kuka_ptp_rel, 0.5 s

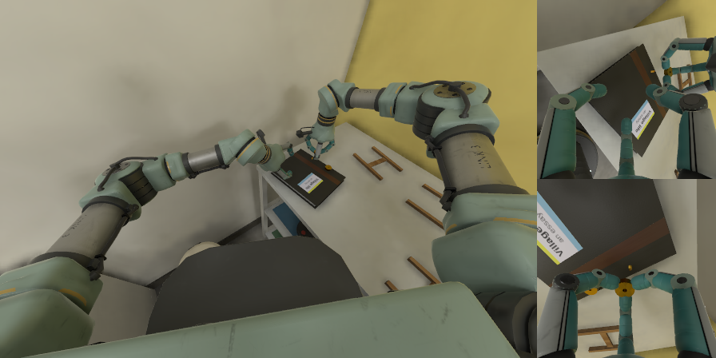R joints 96 33 -115 68 -102 86 -149, 608 -282 834, 0 -1 -100, 91 -41 0, 17, tips 0 -19 131, 14 7 131, -14 7 131. L joints 70 13 -82 96 -149 67 14, 553 -137 859, 40 -57 -72, 42 -59 69, 64, tips 0 40 146, 35 -20 147, -35 -20 147. Torso joints 311. Base. Head -8 51. Camera 103 -12 1340, 62 -9 -78, -14 -99 0

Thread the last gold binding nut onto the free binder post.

R: PTP_REL {A1 -0.27, A2 -0.80, A3 0.03, A4 -1.22, A5 0.31, A6 0.00, A7 -2.36}
R: GRIP(2.4)
R: SET_index({index_x 1.0, index_y -1.1, index_z -0.5})
L: PTP_REL {A1 0.04, A2 -0.29, A3 0.02, A4 -0.34, A5 0.04, A6 -0.01, A7 -0.05}
